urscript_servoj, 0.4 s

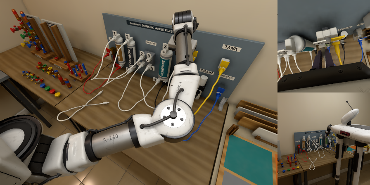R joints 53 100 -75 76 85 -83 24, 905 -145 302, 44 -1 -90, 0 -100 1, 12. Torso joints 663. Base. Camera 293 -296 684, 57 39 -72, 54 -84 -4
servoj([0.9196, 1.7437, -1.3066, 1.3286, 1.4783, -1.4522, 0.4258])
rq_move(227)
set_torso([0.663])
set_base([0.000, 0.000, 0.0000])

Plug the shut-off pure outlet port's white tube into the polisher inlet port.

servoj([0.9220, 1.7436, -1.3074, 1.3352, 1.4787, -1.4565, 0.4292])
rq_move(193)
set_base([0.000, 0.000, -0.0003])
